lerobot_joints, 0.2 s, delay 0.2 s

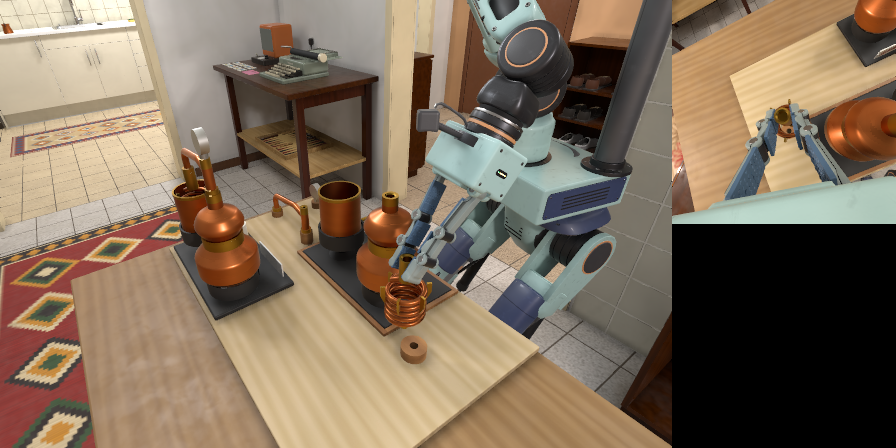R joints 15 33 75 123 99 -55 104, 448 290 943, 55 5 -83, 7 -100 -1, 21. Torso joints 285. Camera 666 660 1271, -26 -81 -53, -94 33 -5
{"j1.pos": 14.6, "j2.pos": 32.9, "j3.pos": 74.6, "j4.pos": 122.9, "j5.pos": 98.9, "j6.pos": -54.8, "j7.pos": 103.9, "grip.pos": 15, "t1.pos": 285.1}

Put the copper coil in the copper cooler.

{"j1.pos": 36.3, "j2.pos": 28.8, "j3.pos": 90.0, "j4.pos": 119.4, "j5.pos": 109.7, "j6.pos": -54.6, "j7.pos": 85.3, "grip.pos": 0, "t1.pos": 285.2}
